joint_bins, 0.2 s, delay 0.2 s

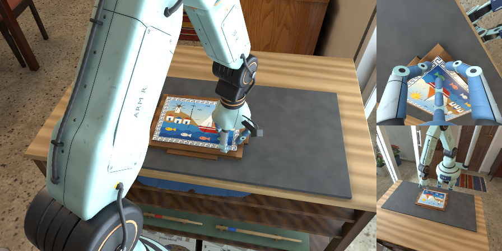R joints 18 27 120 6 26 -135, 380 -131 46, 0 0 -100, -37 93 0, 33, tips 0 -25 146, 20 11 146, -23 12 146. Torso joints 280. Base. Camera -158 -209 718, 63 22 -75, 28 -96 -5

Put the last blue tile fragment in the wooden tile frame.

128 124 129 127 130 129 134 128 127 128 129 129 128 127 129 128 128 128 128 128
